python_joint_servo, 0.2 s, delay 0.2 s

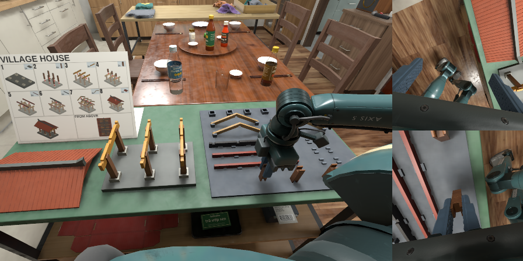R joints 65 90 -79 135 -100 80 -21, 290 -338 71, 1 0 -100, -93 37 -1, 15. L joints 130 63 -111 107 -70 99 -103, 410 312 278, 1 1 -100, 58 -82 0, 110. Torso joints 314. Base. Head -26 43. Camera 104 -36 497, 66 -32 -68, -44 -90 0
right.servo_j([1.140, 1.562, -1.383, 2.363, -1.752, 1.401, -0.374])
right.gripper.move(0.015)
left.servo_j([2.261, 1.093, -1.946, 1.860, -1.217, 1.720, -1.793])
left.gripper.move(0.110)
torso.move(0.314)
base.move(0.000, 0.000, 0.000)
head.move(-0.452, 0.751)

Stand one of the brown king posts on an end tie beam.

right.servo_j([1.251, 1.585, -1.240, 2.388, -1.562, 1.574, -0.386])
right.gripper.move(0.000)
